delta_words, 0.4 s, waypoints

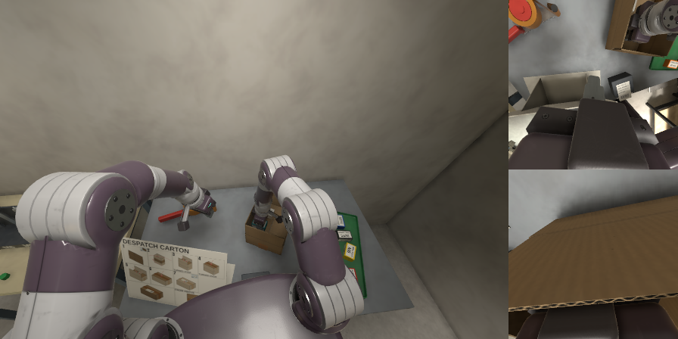R 37 870 443, 0 100 -1, 37 1 93, 44. L -164 614 357, 18 97 17, 92 -10 -38, 0. Base. Camera 961, 0 73 68, 100 0 0

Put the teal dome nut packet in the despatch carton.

R down 57 near 1 tipaway 0 close 3 L right 0 tipaway 0 open 1 B500500500
